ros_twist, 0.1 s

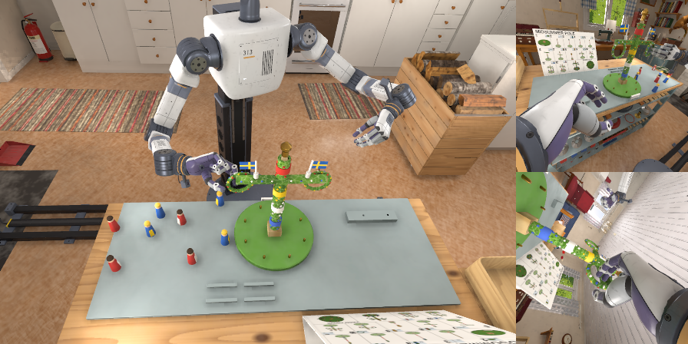R 531 -298 253, 99 15 6, -16 97 18, 25, tips 15 27 124, 24 67 126, 7 67 126, -10 40 66, -21 39 59. L 493 229 215, -30 -65 -70, -84 53 -13, 36, tips 15 -21 125, 24 -73 125, 6 -72 125, -10 -40 66, -22 -39 59. Base. Camera 1055 -495 891, -60 34 -72, 45 89 4

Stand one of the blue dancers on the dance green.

right_twist: {linear: {x: 0.000, y: 0.000, z: 0.000}, angular: {x: 0.00, y: 0.00, z: 0.00}}
right_gripper: {position: 0.017}
right_thumb: {thumb_x: 0.001, thumb_y: 0.015, thumb_z: 0.000}
right_index: {index_x: 0.000, index_y: -0.027, index_z: 0.001}
right_middle: {middle_x: 0.000, middle_y: -0.026, middle_z: 0.001}
right_ring: {ring_x: 0.000, ring_y: 0.000, ring_z: 0.000}
right_little: {little_x: 0.000, little_y: 0.000, little_z: 0.000}
left_twist: {linear: {x: 0.000, y: 0.000, z: 0.000}, angular: {x: 0.00, y: 0.00, z: 0.00}}
left_gripper: {position: 0.036}
left_thumb: {thumb_x: 0.000, thumb_y: 0.000, thumb_z: 0.000}
left_index: {index_x: 0.000, index_y: 0.000, index_z: 0.000}
left_middle: {middle_x: 0.000, middle_y: 0.000, middle_z: 0.000}
left_ring: {ring_x: 0.000, ring_y: 0.000, ring_z: 0.000}
left_little: {little_x: 0.000, little_y: 0.000, little_z: 0.000}
cmd_vel: {linear: {x: 0.000, y: 0.000}, angular: {z: 0.00}}
